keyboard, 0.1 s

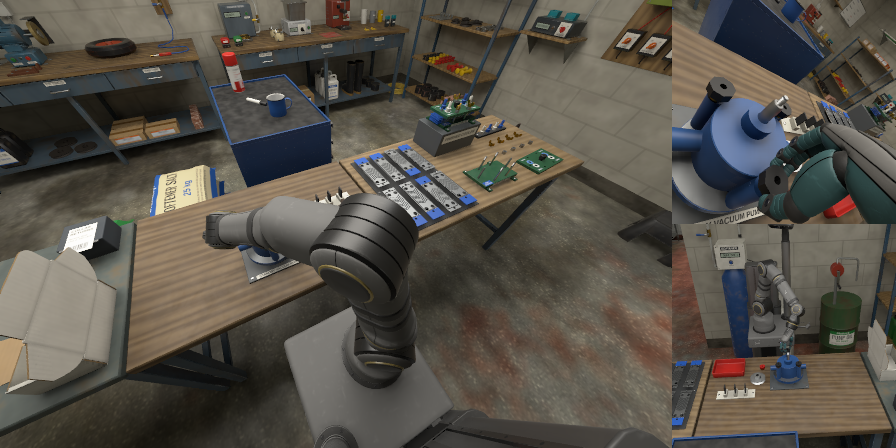R -190 526 364, 0 100 0, 32 0 95, 26, tips 12 18 105, 21 56 106, 5 56 106. Base. Camera 660, 0 78 63, 100 0 0

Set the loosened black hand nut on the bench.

> x16 thumb 0 9 -2 index 0 -3 -1 middle 0 0 -2
